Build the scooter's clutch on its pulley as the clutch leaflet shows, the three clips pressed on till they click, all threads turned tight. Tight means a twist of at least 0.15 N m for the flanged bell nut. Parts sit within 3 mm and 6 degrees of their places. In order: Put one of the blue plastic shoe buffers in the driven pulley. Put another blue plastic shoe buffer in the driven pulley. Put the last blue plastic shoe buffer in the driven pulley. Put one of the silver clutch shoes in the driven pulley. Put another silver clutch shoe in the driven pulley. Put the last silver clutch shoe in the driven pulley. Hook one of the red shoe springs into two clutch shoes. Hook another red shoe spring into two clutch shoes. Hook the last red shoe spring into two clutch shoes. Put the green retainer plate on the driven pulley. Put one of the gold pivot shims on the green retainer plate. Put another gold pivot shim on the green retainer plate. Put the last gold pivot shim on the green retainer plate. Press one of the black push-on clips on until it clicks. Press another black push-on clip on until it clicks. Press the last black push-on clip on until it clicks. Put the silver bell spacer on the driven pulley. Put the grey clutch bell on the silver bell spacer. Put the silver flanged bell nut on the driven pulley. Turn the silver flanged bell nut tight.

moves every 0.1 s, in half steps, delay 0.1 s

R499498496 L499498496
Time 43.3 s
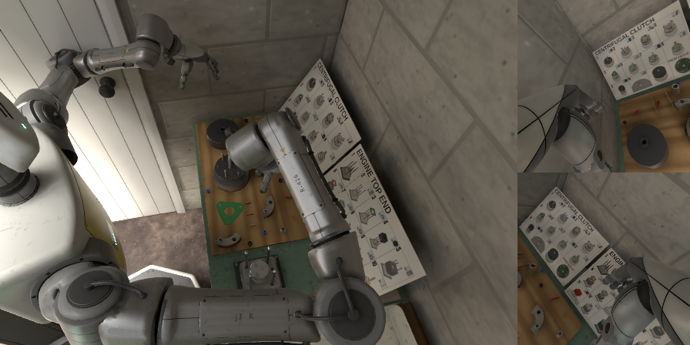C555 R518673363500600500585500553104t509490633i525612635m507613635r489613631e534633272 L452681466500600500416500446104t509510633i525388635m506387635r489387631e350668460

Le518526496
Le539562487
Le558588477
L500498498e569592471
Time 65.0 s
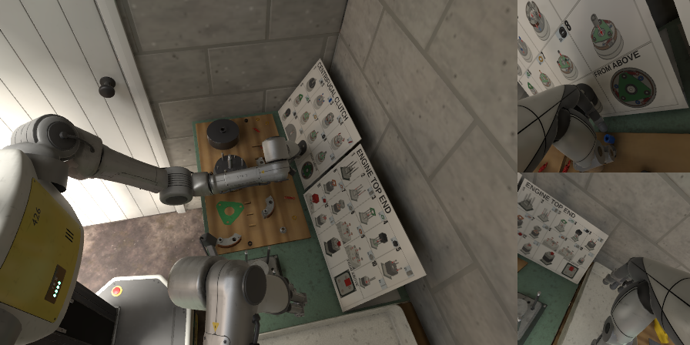C555 R507673286500600500600500507104t509490633i525612635m507613635r489613631e478632198 L531752432487598512432501427013t515470634i516429635m507453580r489456571e437716382

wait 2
Lt500497500i500502500
Lt501496500i500504500
hold
Lt500497500i500504500
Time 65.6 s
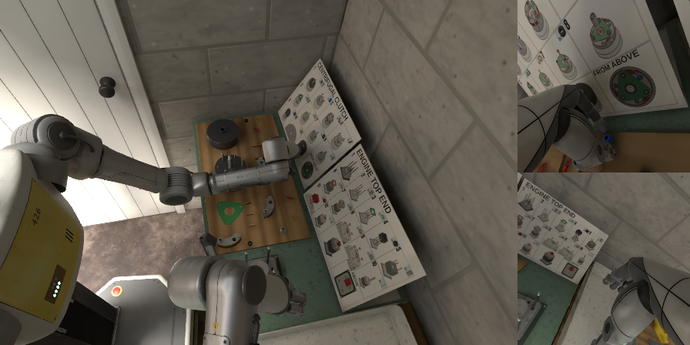C555 R507673286500600500600500507104t509490633i525612635m507613635r489613631e478632198 L531752432488598512432501427008t516467634i516432635m507453580r489456571e437716382

Lt500497500i500504500
Lt500497500i500504500
Lt500497500i500504500
Lt500497500i500504500
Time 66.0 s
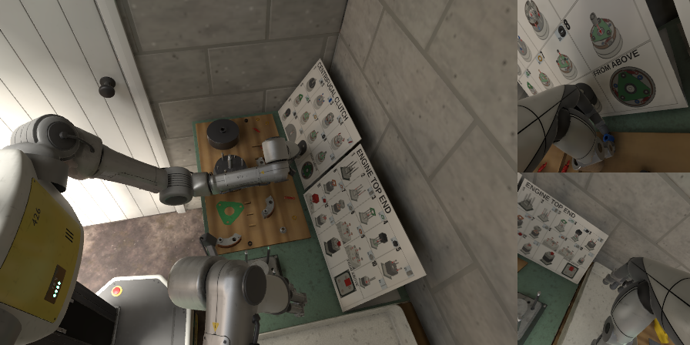C555 R507673286500600500600500507104t509490633i525612635m507613635r489613631e478632198 L531752432488598512432501427003t516463634i517436635m507453580r489456571e437716382

Lt501497500i501505500
Lt500498499i500503499
Lt500494498i501507497m500500498r500500498
Lt501489496i502510496m500500496r500500497
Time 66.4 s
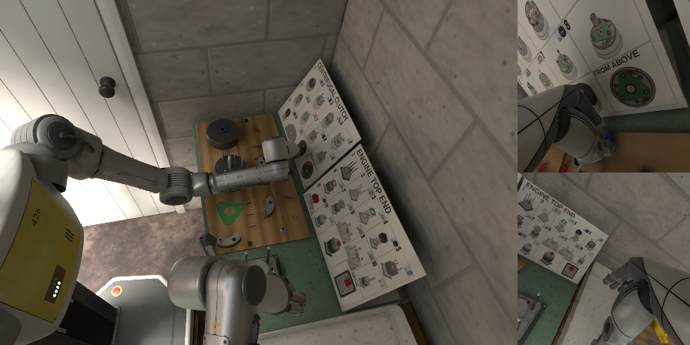C555 R507673286500600500600500507104t509490633i525612635m507613635r489613631e478632198 L531752432488598512432501427002t516463634i517438635m507453580r489456571e437716382

L498496498t501489497r500500497
L498488498t501489497m500500497r500500497
L498470500t500490497m500500497r500500497
L498444500t500490497m500500497r500500497
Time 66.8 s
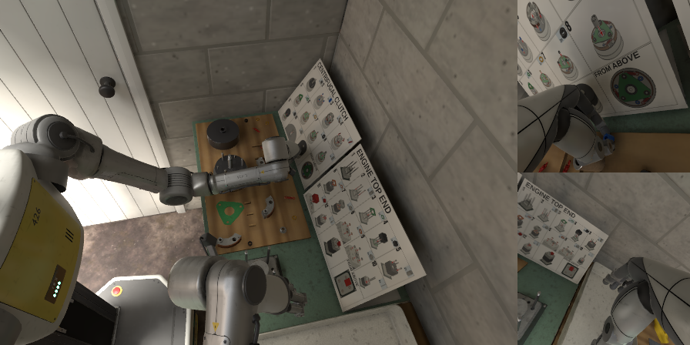C555 R507673286500600500600500507104t509490633i525612635m507613635r489613631e478632198 L531750432488598512432501427000t517462634i518438635m507453575r489456567e437716382

L483426496500512500500t501490497i501510497m500500497r500500497
L458416489500532500500t501490497m500500497r500499497
L434422486500552502500e445528531
L421436484500562502500t501491497m500500497r500499497e430530539
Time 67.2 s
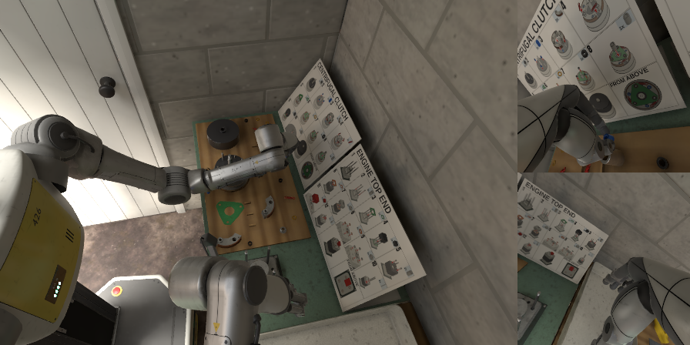C555 R507673286500600500600500507104t509490633i525612635m507613635r489613631e478632198 L524735431491598515419501442000t517461634i517438635m507452572r489455563e432719385

L419454484498566502500
L421464484498568500500t501491497m500500497r500499498
L426468485498568500500
L428470485498566502500
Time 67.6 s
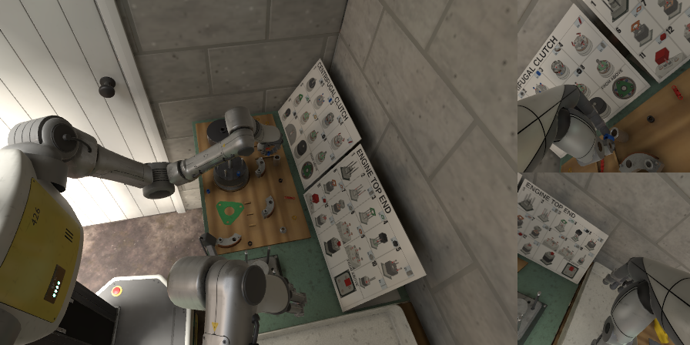C555 R507673286500600500600500507104t509490633i525612635m507613635r489613631e478632198 L509727427498598518401501485000t517461634i517438635m507452569r489454561e416724394

L430470485498566502500
L430472487498568502500
L432472486498568500500
L432472486498568500500
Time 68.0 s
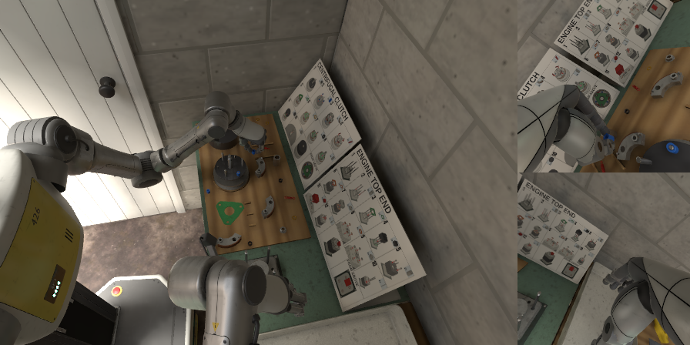C555 R507673286500600500600500507104t509490633i525612635m507613635r489613631e478633198 L496721424506598518405500531000t517461634i517438635m507452568r489454561e404723405

L432470486498566500500e443468578
L430470489498566502500e431450595
L426472487498566502500e428440598
L422472486498568502500e427432592
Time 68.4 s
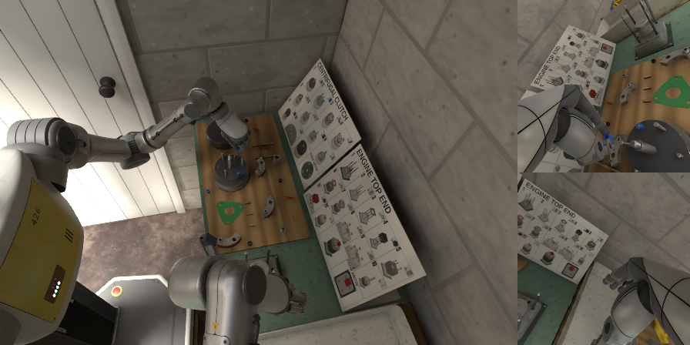C555 R507673286500600500600500507104t509490633i525612635m507613635r489613631e478632198 L482716422513598514429499571000t517461634i517438635m507452568r489454561e390714422

L419490484496568502500e432442569
L421516484496568502500e430444555
L438548488496558502500e445466531
L465574494498544502500
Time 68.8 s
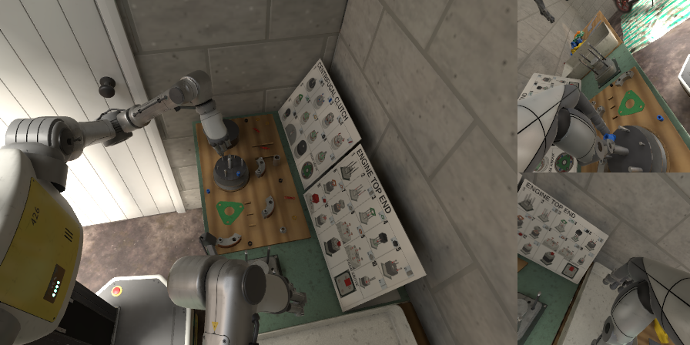C555 R507673286500600500600500507104t509490633i525612635m507613635r489613631e478632198 L468718418517598507468499595000t517461634i517438635m507452568r489454561e376704433

L488580498498528500500
L498564498
L498538498
L496516499
